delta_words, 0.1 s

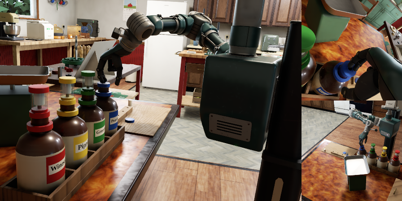R -132 193 977, -1 100 1, -85 -1 52, 46, tips 15 16 124, 24 77 125, 6 77 125, -10 40 66, -21 39 59. Base. Camera 1202, 2 25 97, 100 -7 0

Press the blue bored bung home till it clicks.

R right 2 down 16 tipright 1 open 1t500500500i500501500m500500501r500500499l500500500
